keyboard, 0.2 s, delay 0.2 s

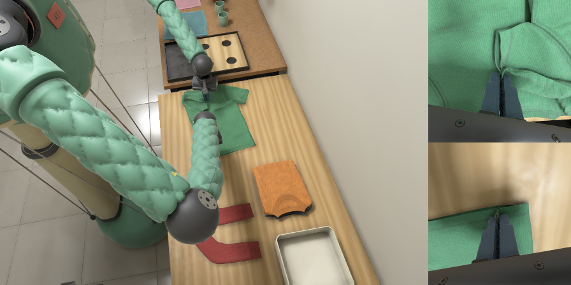R -89 1048 651, 0 100 0, -95 0 -31, 4. L -103 1047 963, 0 100 0, -99 0 15, 4. Base. Camera 1073, -5 83 56, 100 6 0

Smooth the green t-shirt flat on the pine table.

R> d7 r3 w2 z28 L> d7 r3 w2 z26
